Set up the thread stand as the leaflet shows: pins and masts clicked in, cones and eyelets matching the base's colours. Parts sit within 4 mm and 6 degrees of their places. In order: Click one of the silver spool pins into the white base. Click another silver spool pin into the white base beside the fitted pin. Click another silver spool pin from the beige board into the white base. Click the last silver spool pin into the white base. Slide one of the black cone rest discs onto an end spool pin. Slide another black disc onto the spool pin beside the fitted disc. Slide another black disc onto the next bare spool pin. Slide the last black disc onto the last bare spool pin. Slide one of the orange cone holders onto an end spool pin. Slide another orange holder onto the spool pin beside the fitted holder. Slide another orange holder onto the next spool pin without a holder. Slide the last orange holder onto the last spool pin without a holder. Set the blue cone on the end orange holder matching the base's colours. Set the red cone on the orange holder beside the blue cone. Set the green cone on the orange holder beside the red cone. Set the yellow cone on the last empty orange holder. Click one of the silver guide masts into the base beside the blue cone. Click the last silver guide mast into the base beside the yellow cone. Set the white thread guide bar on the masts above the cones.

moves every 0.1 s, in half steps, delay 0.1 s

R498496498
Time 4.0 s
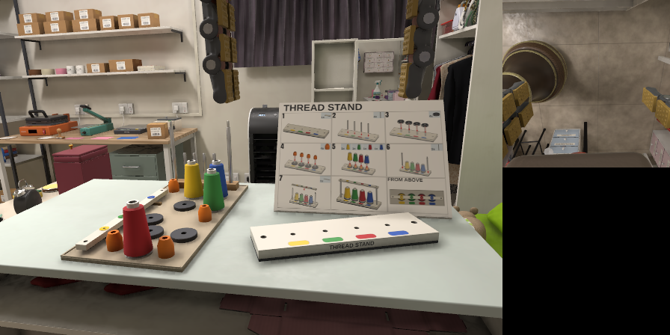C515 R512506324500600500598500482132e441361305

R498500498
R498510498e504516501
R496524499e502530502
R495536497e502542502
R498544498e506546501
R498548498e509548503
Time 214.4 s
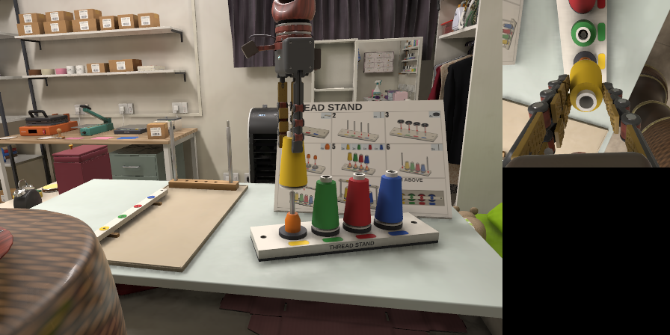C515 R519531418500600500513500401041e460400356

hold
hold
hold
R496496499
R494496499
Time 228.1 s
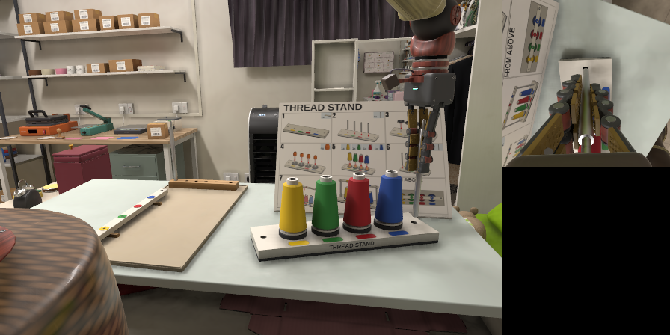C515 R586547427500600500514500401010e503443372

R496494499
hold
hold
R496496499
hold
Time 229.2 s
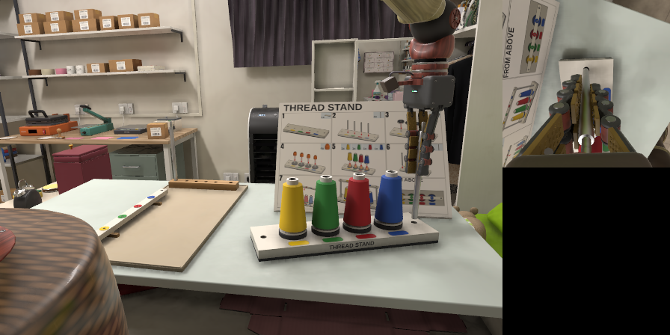C515 R586548428500600500514500401010e504444372

R495506497
R496506499
R498506498
R498508498
R498508498
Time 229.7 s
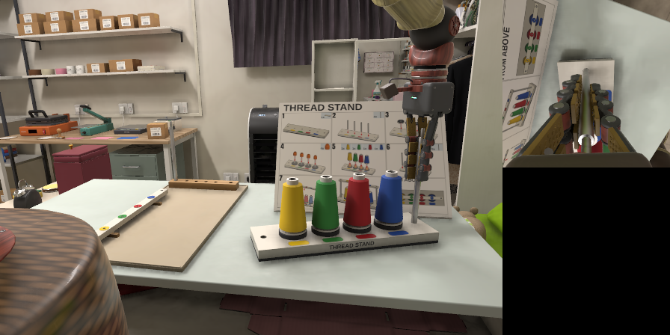C515 R586551428500600500514500401010e504445372

R496508499
R496506499
R495506497
R497508496
R495510497
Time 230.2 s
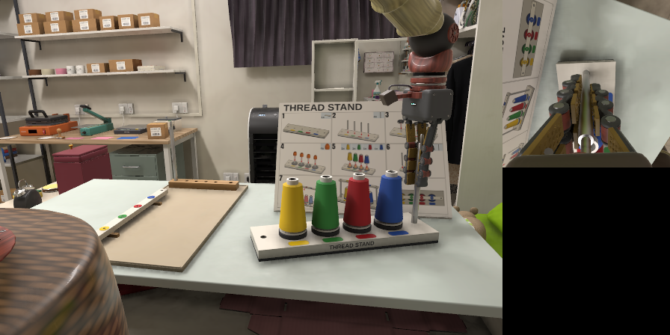C515 R586554428500600500514500401010e505446373

R495514497
R495518497
R495524497
R493528495
R491530495
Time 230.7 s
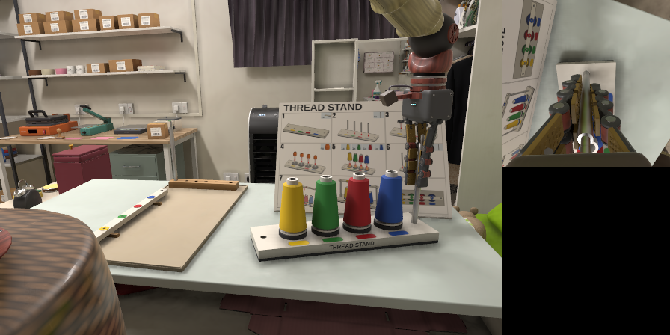C515 R586554428500600500514500401010e505447373

R495526497
hold
hold
R497516496
R498508498
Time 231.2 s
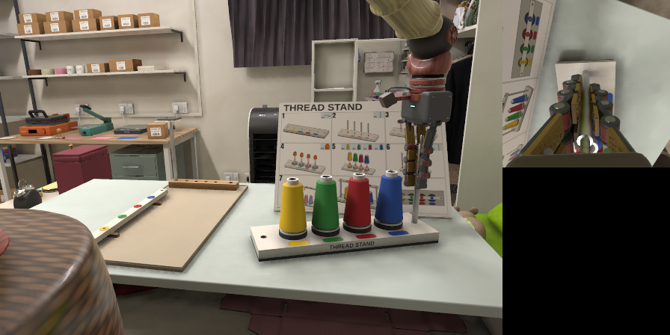C515 R586555427500600500514500401009e505448373

R498500498
R500492498
hold
hold
R500494500
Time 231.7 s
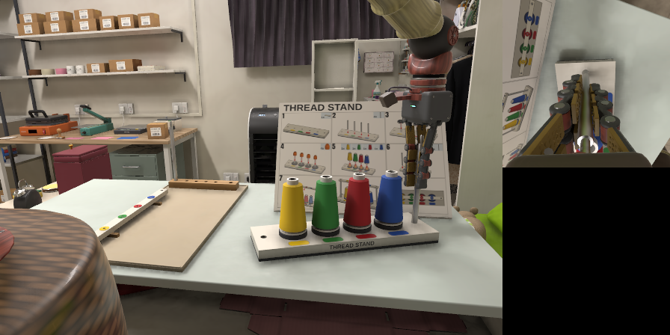C515 R586555427500600500514500401009e505447373

R500496500502500500519
hold
R500498500
hold
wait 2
R495492497
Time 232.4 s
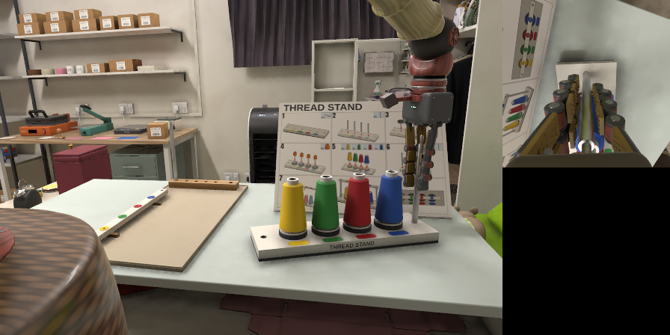C515 R586556428499600500514500401021e505447373

hold
R495492497
R498476498
R498454498
R498422498
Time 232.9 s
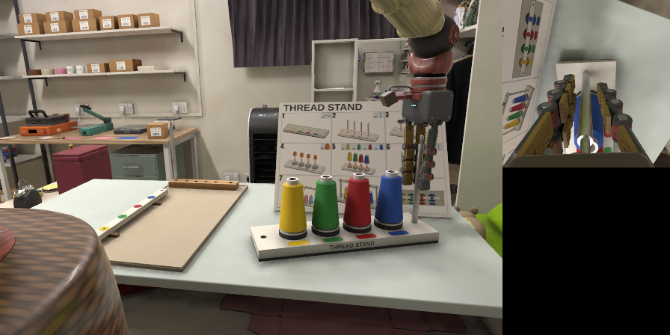C515 R586554428500600500514500401028e505446372

R495404497
R492390499
R480394499
R454414503
R426438506498502500500
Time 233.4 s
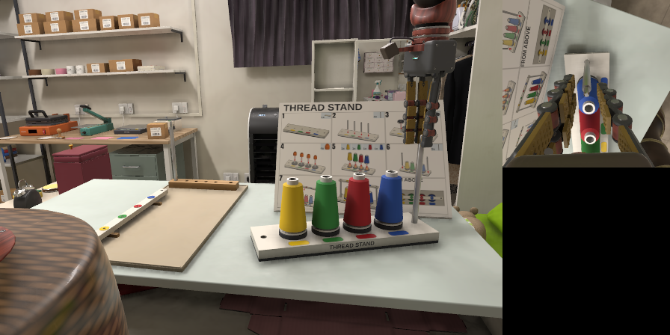C515 R584530428500600501514501401028e500434370

R404466507
R392482509500502500500
R389492514
R390492522500502502500
R393492529
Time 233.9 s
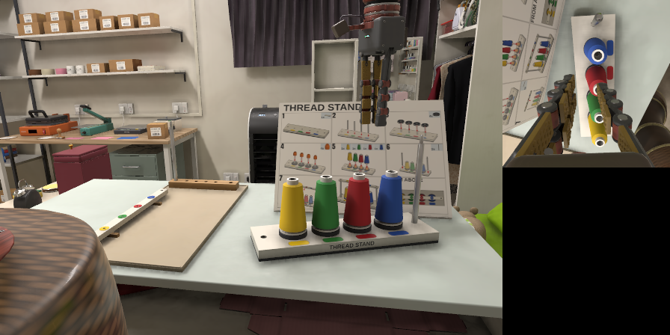C515 R560521431501600500512500401028e483416367

R397494537498502502500
R398492545
R398492549500502500500
R401492550500504500500
R403492552
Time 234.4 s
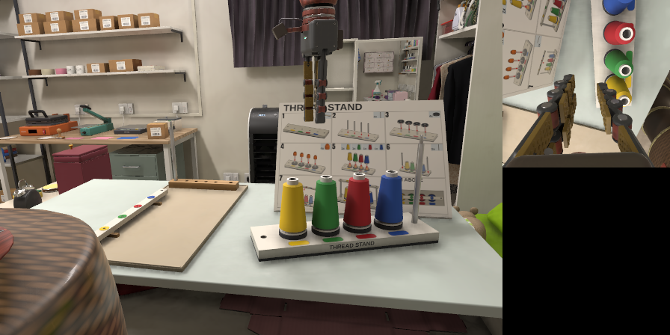C515 R532521442501600500511500401028e468408370

R406494556500502502500
R406492558502504502500
R406492558
R406492560500502502500
R407494562500502502500
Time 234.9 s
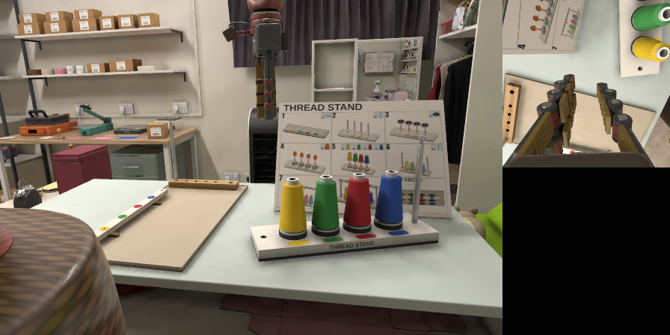C515 R507519457501600500507500400028e457406375

R409494563
R409492561502502500500
R409492561500504500500
R411492563
R411492563502502502500
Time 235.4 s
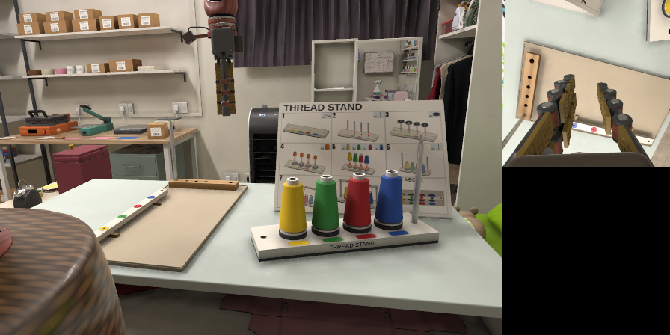C515 R482518475501600499505499400028e447409384

R411494561502502502500
R411492563
R411494563500502502500
R413494561
R415496560502502502500
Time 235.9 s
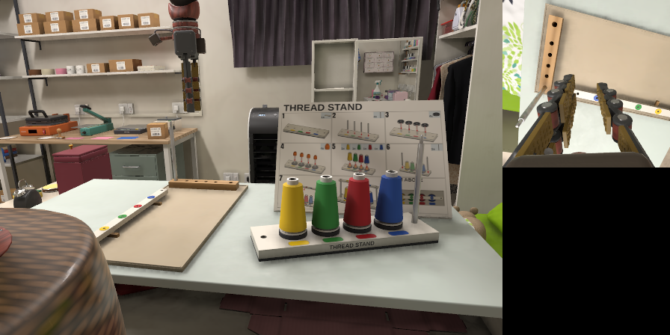C515 R458517493500600499503499400028e437415395

R420498555
R440514542
R462530526
R485532510500502500500
R498520500
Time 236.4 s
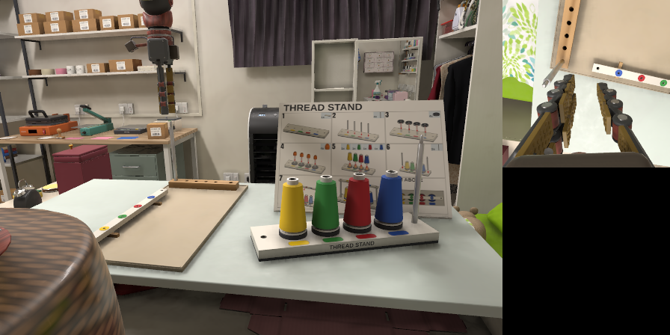C515 R440521506500600500502500400028e430424405

R501506496502500502500
hold
hold
R502498498
hold
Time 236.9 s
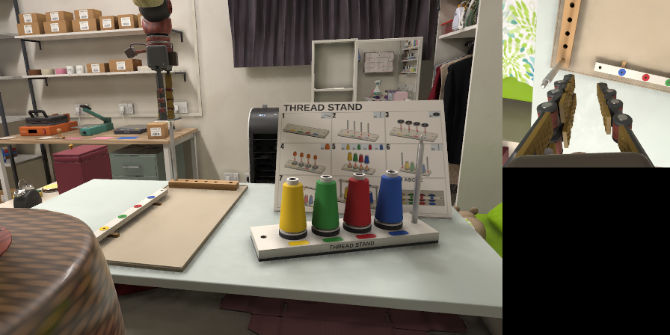C515 R439524507500600500502500400028e429425405

hold
R503496495
R505496495
hold
hold
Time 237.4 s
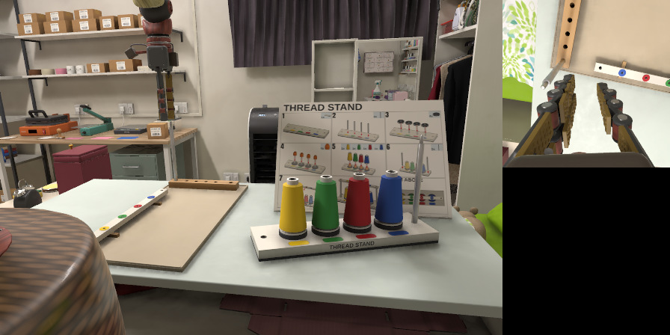C515 R439524507500600500502500400028e430426405

hold
R502494514
R501488534
R501486555
R502492561
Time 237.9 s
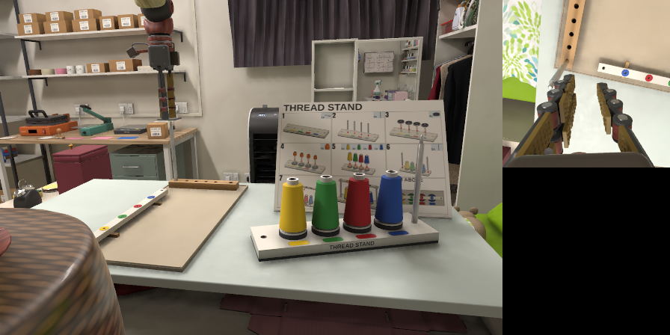C515 R440523511500600500502500400028e430429408

R502510548
R501532528
R501550508
R502562498
R503570495
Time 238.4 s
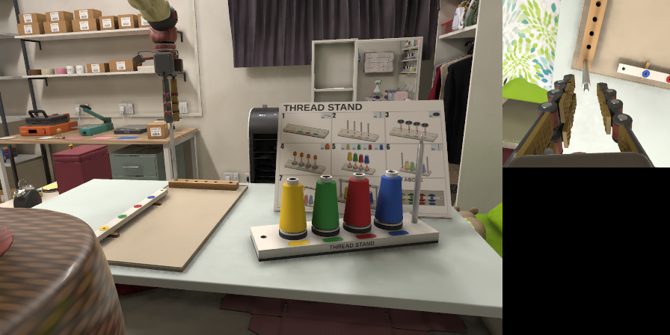C515 R439529522500600499502499400028e430444417

R501574496
R502572498
R502566498
R501552496
R501534494
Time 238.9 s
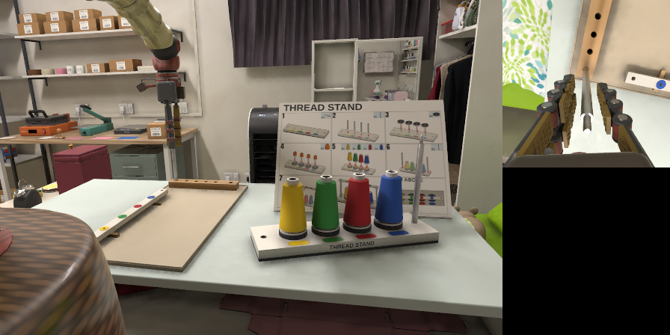C515 R440549522500600500502500400028e430452420

R501514496
hold
hold
R501496496500500500472
hold
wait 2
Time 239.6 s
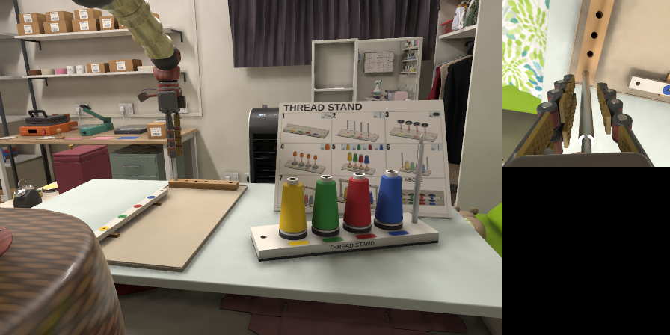C515 R440554522500600500502500400028e430455421

hold
hold
hold
hold
hold
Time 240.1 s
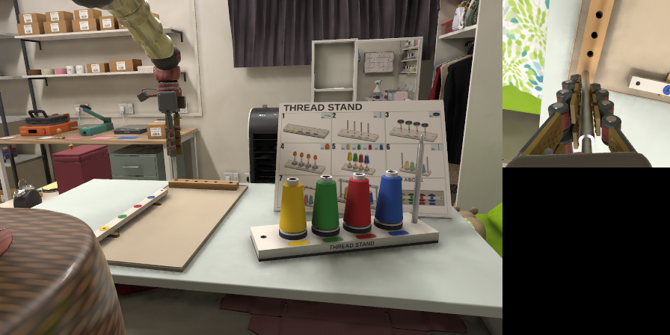C515 R440554522500600500502500400010e430455421

hold
hold
hold
hold
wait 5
R499496494
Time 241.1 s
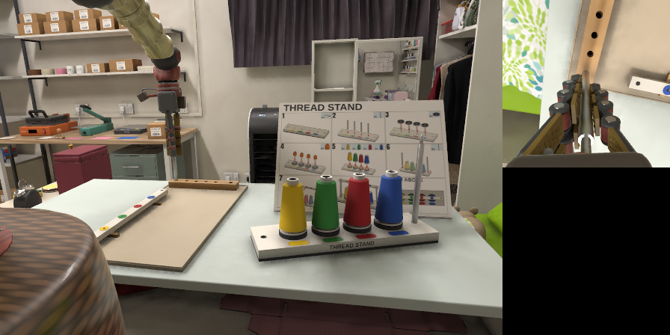C515 R440554522500600500502500400009e430455421

hold
hold
hold
R501476496
R503452495
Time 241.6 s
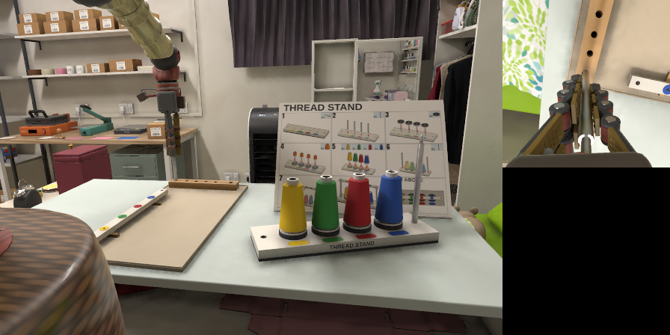C515 R439554522500600500502500400009e430454420

R508426487
R516416471
R530430449
R545456426500498500500
R555482412
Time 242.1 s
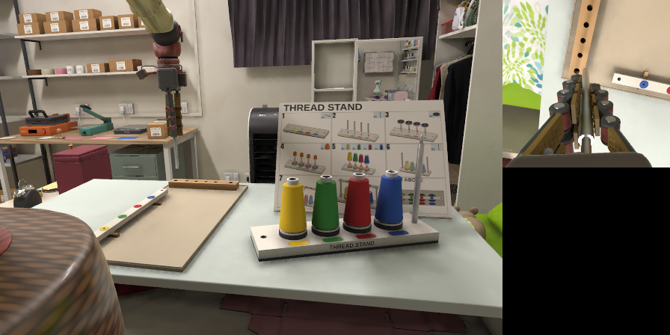C515 R444537514500600501502501400009e432440414

R558492408498496500500
R559500403
R559500403498496500500
R559500403
R557498404500498498500
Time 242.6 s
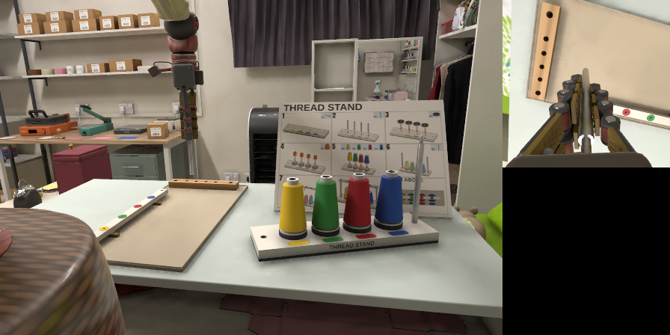C515 R459537489499600501505501400009e438421398

R557498404498496498500
R558498406498496500500
R560500405498496500500
R560500405
R558500406500496498500
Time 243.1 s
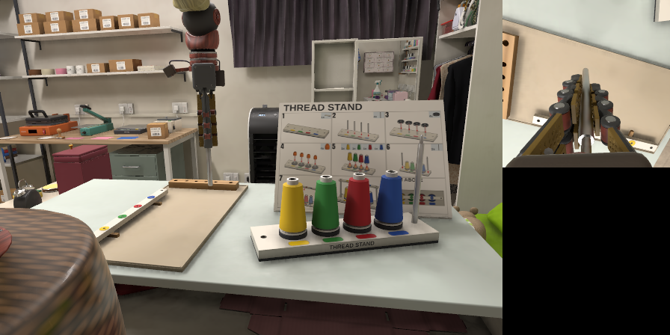C515 R475538464500600501508501400009e444410383

R557500404
R557498404498496500500
R558498406
R558500406498498498500
R556502406498498498500
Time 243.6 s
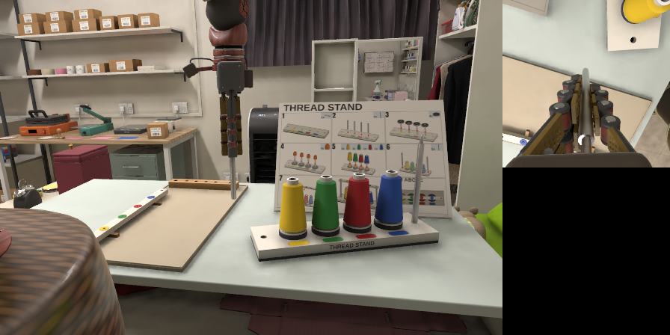C515 R491538439499600501511501401009e450403369

R554500408500496498500
R551504413
R538520433
R524534458
R511534480
